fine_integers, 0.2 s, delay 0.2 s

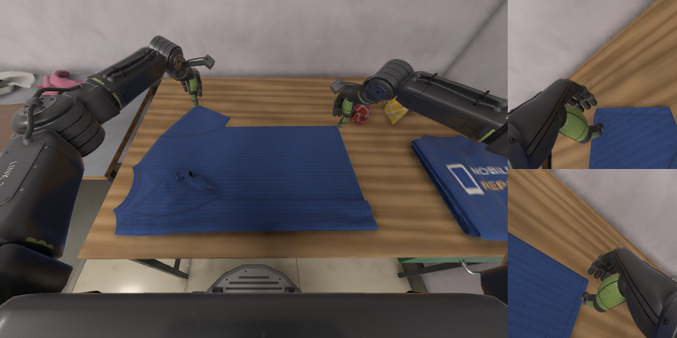R 603 -283 849, 1 0 -100, 100 -1 1, 36, tips 14 22 124, 21 72 125, 4 72 125, -13 73 122, -28 75 110. L 720 207 847, -1 1 -100, -100 1 1, 36, tips 15 -22 124, 21 -72 126, 4 -72 125, -13 -73 122, -28 -75 109. Base. Head 0 55. Camera 95 -1 1281, 57 0 -82, 0 -100 0
60317,-28328,84919,22320,22063,136,3557,1438,2165,12425,2081,7218,12547,373,7224,12499,-1274,7302,12182,-2766,7506,10963,71960,20739,84730,-22104,22272,211,3559,1481,-2154,12407,2091,-7208,12553,411,-7220,12506,-1268,-7255,12205,-2777,-7487,10886,0,0,0,-4,9586

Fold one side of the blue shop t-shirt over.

60981,-27803,81472,22201,22214,118,3578,1451,2141,12427,2146,7226,12544,377,7264,12582,-1272,7248,12180,-2759,7524,10962,73183,22098,81374,-22227,22084,151,3554,1487,-2131,12409,2101,-7188,12615,414,-7164,12522,-1266,-7259,12202,-2795,-7438,10884,-2,1,1,-4,9591
